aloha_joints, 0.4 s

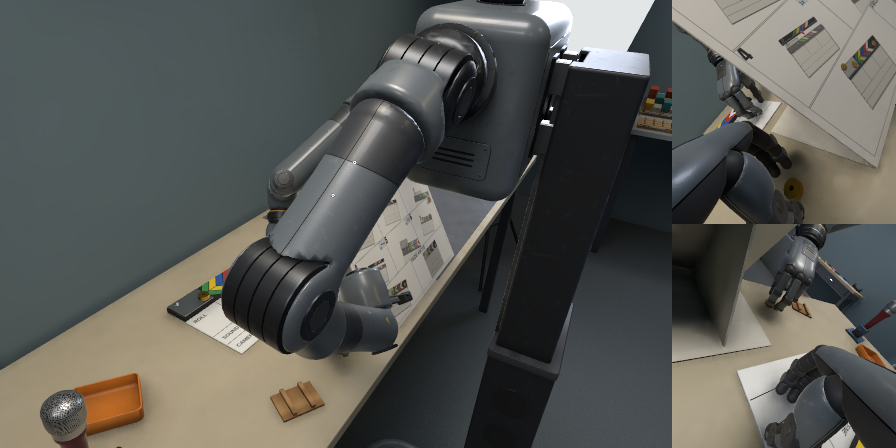R joints 57 30 -93 77 112 -43 -84, 428 -14 20, 0 0 -100, -50 87 0, 34, tips 17 22 124, 26 72 125, 6 72 124, -13 40 66. L joints 10 62 -96 115 -43 -43 93, 219 112 30, -1 1 -100, -84 54 1, 39, tips 17 -19 124, 26 -74 124, 6 -75 124, -13 -40 67. Torso joints 854. Base. Camera -115 779 711, 41 -77 -49, -87 -49 4
[0.170, 1.081, -1.667, 2.009, -0.743, -0.757, 1.615, 0.41, 0.017, -0.019, 0.124, 0.026, -0.074, 0.124, 0.006, -0.075, 0.124, -0.013, -0.040, 0.067, 0.988, 0.529, -1.626, 1.341, 1.959, -0.754, -1.461, 0.35, 0.017, 0.022, 0.124, 0.026, 0.072, 0.125, 0.006, 0.072, 0.124, -0.013, 0.040, 0.066, 0.854, 0.000, 0.000, 0.000]

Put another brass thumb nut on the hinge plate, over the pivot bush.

[0.184, 1.057, -1.681, 1.965, -0.755, -0.746, 1.645, 0.41, 0.017, -0.019, 0.124, 0.026, -0.074, 0.125, 0.006, -0.075, 0.124, -0.013, -0.040, 0.067, 0.974, 0.521, -1.617, 1.319, 1.969, -0.762, -1.486, 0.36, 0.017, 0.021, 0.124, 0.026, 0.072, 0.125, 0.006, 0.072, 0.124, -0.013, 0.040, 0.066, 0.853, 0.000, 0.000, 0.000]
